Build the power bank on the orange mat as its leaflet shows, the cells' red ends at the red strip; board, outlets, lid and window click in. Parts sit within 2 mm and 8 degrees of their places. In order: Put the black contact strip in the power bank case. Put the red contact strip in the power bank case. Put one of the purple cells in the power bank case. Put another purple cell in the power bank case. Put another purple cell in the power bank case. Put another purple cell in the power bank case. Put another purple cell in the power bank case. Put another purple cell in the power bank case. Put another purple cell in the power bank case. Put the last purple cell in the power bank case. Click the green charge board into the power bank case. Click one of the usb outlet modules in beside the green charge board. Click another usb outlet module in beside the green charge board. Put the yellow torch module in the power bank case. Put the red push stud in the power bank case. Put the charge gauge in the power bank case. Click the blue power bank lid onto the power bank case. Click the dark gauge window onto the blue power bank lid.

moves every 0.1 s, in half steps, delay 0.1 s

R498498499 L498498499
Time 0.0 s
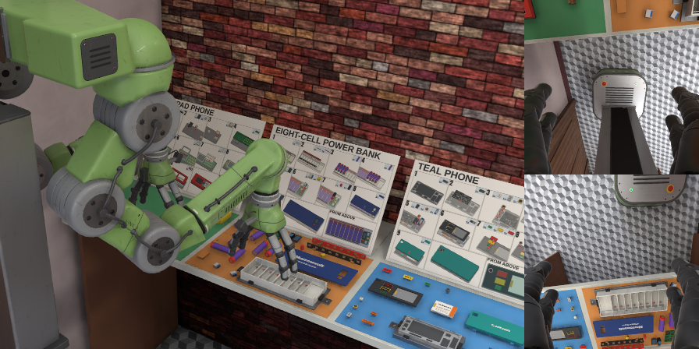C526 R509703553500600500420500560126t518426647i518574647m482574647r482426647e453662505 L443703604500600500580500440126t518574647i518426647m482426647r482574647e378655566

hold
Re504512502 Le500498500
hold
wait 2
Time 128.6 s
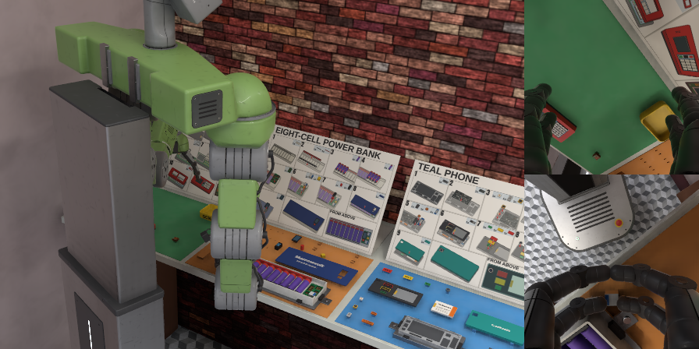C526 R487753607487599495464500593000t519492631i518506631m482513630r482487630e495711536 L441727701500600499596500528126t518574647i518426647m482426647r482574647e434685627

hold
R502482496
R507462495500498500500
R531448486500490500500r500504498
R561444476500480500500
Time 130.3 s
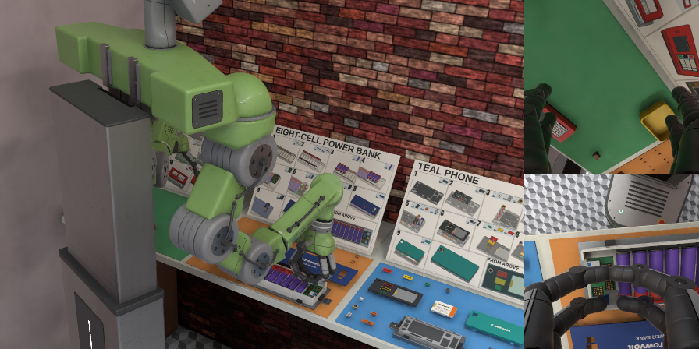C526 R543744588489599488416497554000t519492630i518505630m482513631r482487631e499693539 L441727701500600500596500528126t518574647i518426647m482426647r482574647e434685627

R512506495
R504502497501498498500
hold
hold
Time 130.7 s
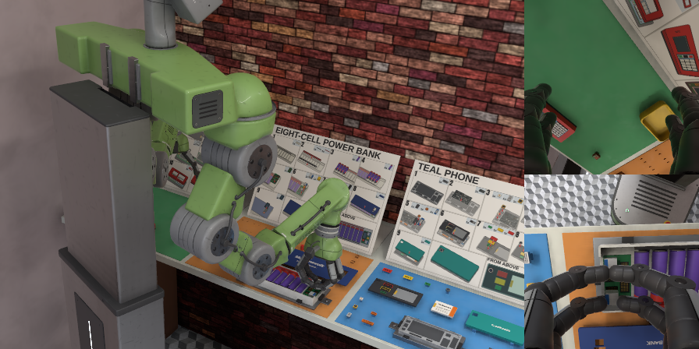C526 R545746587490599487414498551000t519492630i518505630m482513631r482487631e500694539 L441727701500600500596500528126t518574647i518426647m482426647r482574647e434685627

hold
hold
R498510499499500497500
R498520499498500495500
R498522499
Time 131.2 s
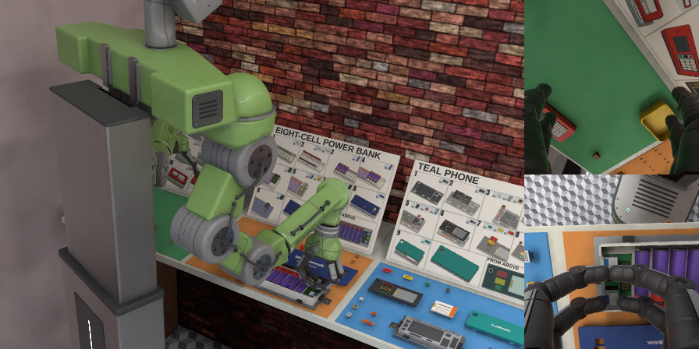C526 R545746587491599487414499551000t519492630i518505630m482513631r482487631e500694539 L441727701500600499596500528126t518574647i518426647m482426647r482574647e434685627

R499518497
R499514497
R499518497
hold
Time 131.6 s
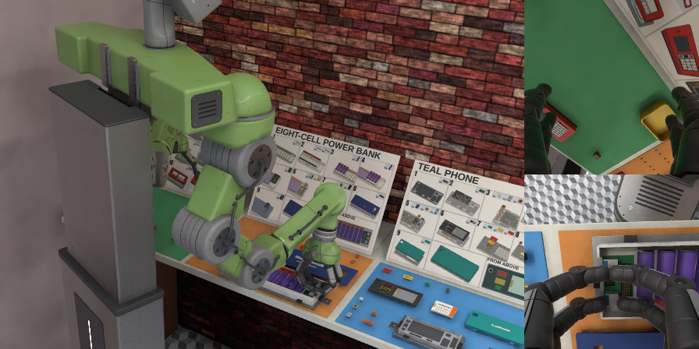C526 R545749588493599487414501551000t519492630i518505630m482513630r482487629e499696539 L440727701500600500596500528126t518574647i518426647m482426647r482574647e434685627

hold
R499514497
hold
hold
R499508497
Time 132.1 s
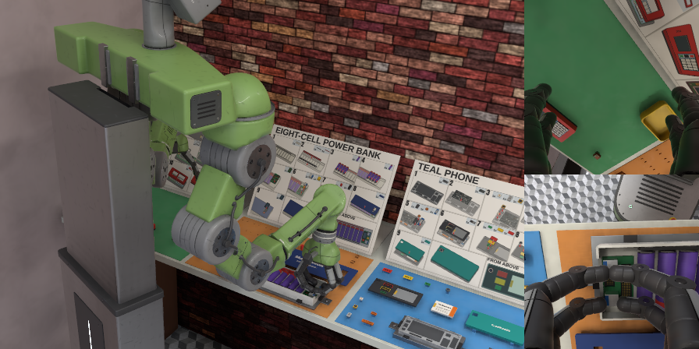C526 R545750588493599488414500551000t519492630i518505630m482513629r482487629e499696538 L440727701500600500596500528126t518574647i518426647m482426647r482574647e434685627

R499502497
R499500497t500501499
R499498497
R499498497t500498499i500502499m500498499r500502499
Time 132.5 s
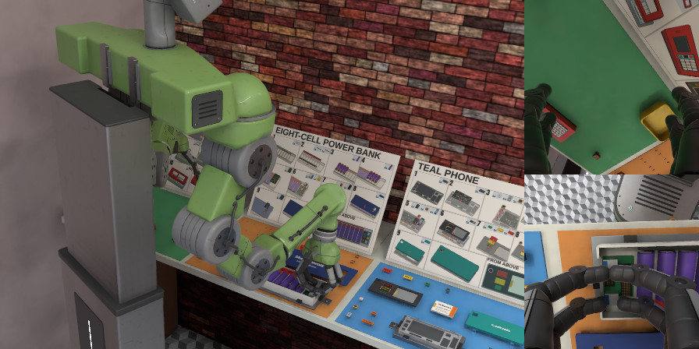C526 R545749588492599487414500551000t519492630i518505630m482513630r482487630e499696539 L441727701500600500596500528126t518574647i518426647m482426647r482574647e434685627

Rt500494500i500508500m500501500r500499500
Rt500492501i500512501m500503500r500497500
Rt500493501
Rm500503500
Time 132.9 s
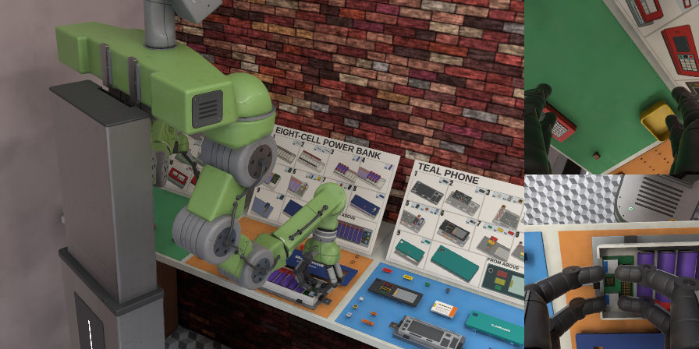C526 R545749588492599486414500551015t518484630i518515631m482515630r482485630e499696539 L441727701500600500596500528126t518574647i518426647m482426647r482574647e434685627

Rt500499500i500502500m500501500
hold
R500496500t500502500i500499499
R501484503t500504499i500496498m500497499r500503499
R502474510500496500500t500502500i500498500m500499500r500501500
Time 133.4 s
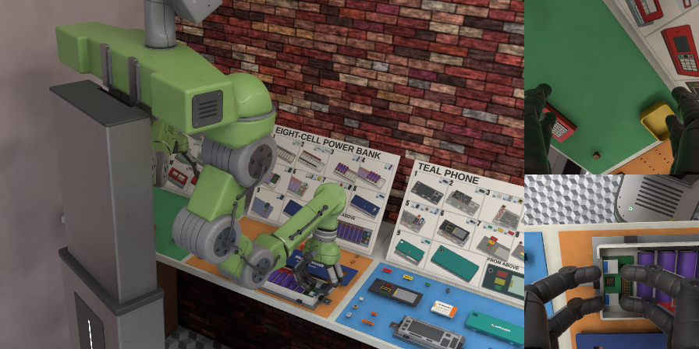C526 R545749588492599486414500551017t518483630i518516631m482516630r482484630e499696539 L441727701500600500596500528126t518574647i518426647m482426647r482574647e434685627

R506470532499484502500t500502499i500497499m500497499r500503499
R513476555497472505500t500500501i500500501m500500501r500500501
R517484569496466505500
R517490571496464505500i500501501
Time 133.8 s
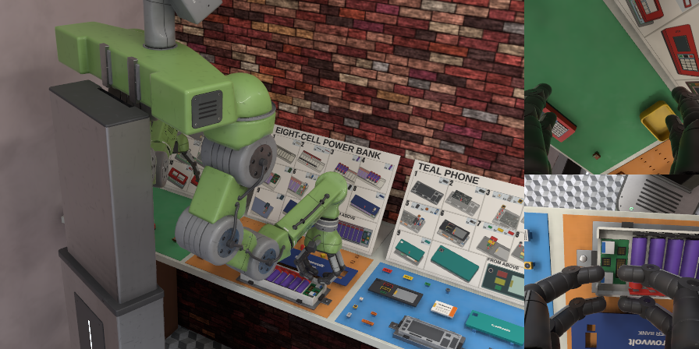C526 R547744596492598484408499539012t519486630i518514630m482514630r482486630e506691548 L441727701500600500596500528126t518574647i518426647m482426647r482574647e434685627

R516494568496462503500
R514496567496462503500
R515498565496462503500
R516500563496464503500
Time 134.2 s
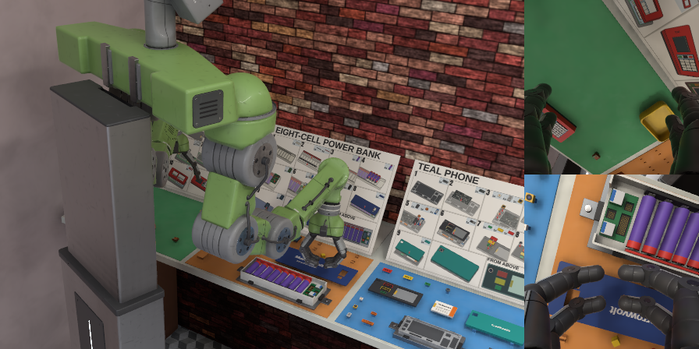C526 R551743610495597478401498513013t519486631i518514631m482514631r482486631e513686562 L441727701500600500596500528126t518574647i518426647m482426647r482574647e434685627

R517506566496464503500
R517510566497466501500
R514512558499472502500
R509512545500478500500
